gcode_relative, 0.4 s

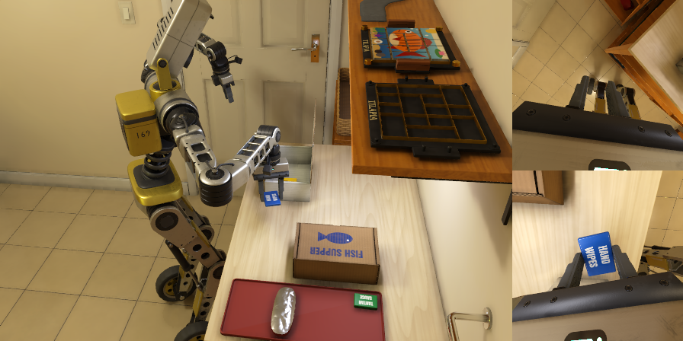R 260 -375 110, -4 -17 -98, -97 24 0, 49. L 329 215 180, 18 0 -98, 1 -100 0, 30. Base. Camera -207 -1488 1060, 29 77 -57, 93 -37 -4

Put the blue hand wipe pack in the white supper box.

T1 G91 G1 X67.4 Y90.4 Z5.1 A-0.5 B0.2 C-5.5 S47.3
